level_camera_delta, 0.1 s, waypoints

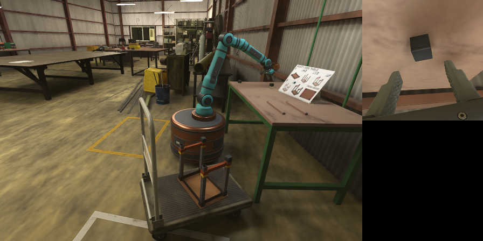R 1018 408 2111, 52 83 20, -36 0 93, 60. Base. Camera 1214, 0 40 91, 100 -1 0

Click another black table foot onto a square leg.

R515540505501501499500 B500500500
